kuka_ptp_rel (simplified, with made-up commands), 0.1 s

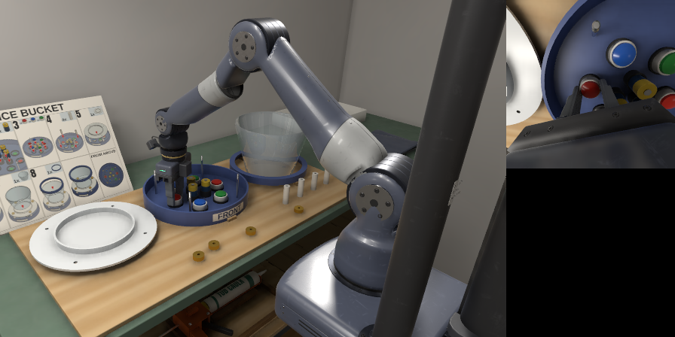R joints -9 59 66 1 55 -18, 610 85 41, 0 1 -100, 45 -89 -1, 36. Torso joints 549. Base. Camera -206 607 583, 64 -64 -42, -69 -72 4

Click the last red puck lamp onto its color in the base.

PTP_REL {A1 0.01, A2 0.23, A3 -0.04, A4 0.00, A5 -0.18, A6 0.00}
GRIP(0.0)
